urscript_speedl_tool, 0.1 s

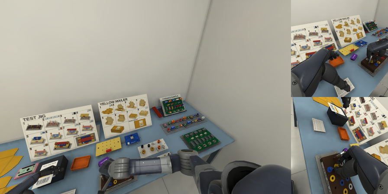R -204 668 227, 0 100 0, -89 0 46, 1, tips 16 34 124, 16 56 126, 6 45 64, -10 42 58, -22 41 52. L -415 568 161, 53 83 19, 6 19 -98, 96, tips 15 12 123, 21 -106 124, 4 -106 125, -13 -107 122, -28 -104 102. Base. Camera 715, 0 53 85, 100 0 0

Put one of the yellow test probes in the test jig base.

speedl(in_tool([-0.002, 0.002, 0.003, 0.00, 0.00, 0.00]), a=5) # right
rq_move(241) # right
set_thumb([0.001, -0.017, 0.001]) # right
set_index([-0.001, 0.019, 0.002]) # right
set_middle([0.000, 0.000, 0.000]) # right
set_ring([0.000, 0.000, 0.000]) # right
set_little([0.000, 0.000, 0.000]) # right
speedl(in_tool([0.000, 0.000, 0.000, 0.00, 0.00, 0.00]), a=5) # left
rq_move(0) # left
set_thumb([0.000, 0.000, 0.000]) # left
set_index([0.000, 0.000, 0.000]) # left
set_middle([0.000, 0.000, 0.000]) # left
set_ring([0.000, 0.000, 0.000]) # left
set_little([0.000, 0.000, 0.000]) # left
set_base([0.000, 0.000, 0.00])
